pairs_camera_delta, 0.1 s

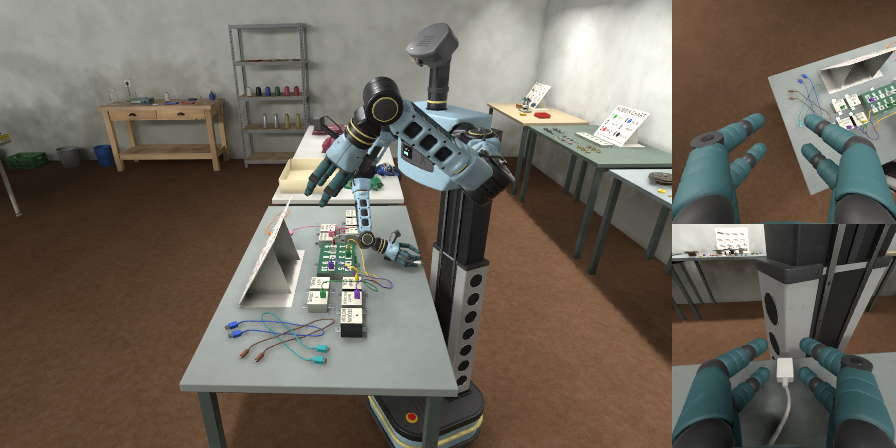R 331 141 1692, 94 33 4, -11 43 -90, 32, tips 19 -24 131, 19 24 131, -19 24 131, -19 -24 131. L -27 -69 840, -49 67 56, 39 -40 83, 40, tips 19 28 131, 19 -28 131, -19 -28 131, -19 28 131. Base. Camera 888, -2 -90 -43

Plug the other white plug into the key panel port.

R: position x=+0 y=+5 z=+3 rotation rx=+0.0 ry=-0.2 rz=+0.4 grip=-1 thumb thumb_x=+0 thumb_y=+0 thumb_z=+0 index index_x=+0 index_y=+0 index_z=+0 middle middle_x=+0 middle_y=+0 middle_z=+0 ring ring_x=+0 ring_y=+0 ring_z=+0 | L: position x=+0 y=+0 z=+0 index index_x=+0 index_y=+0 index_z=+0 middle middle_x=+0 middle_y=+0 middle_z=+0 ring ring_x=+0 ring_y=+0 ring_z=+0 | base forward=+0 left=+0 turn_left=+0.0
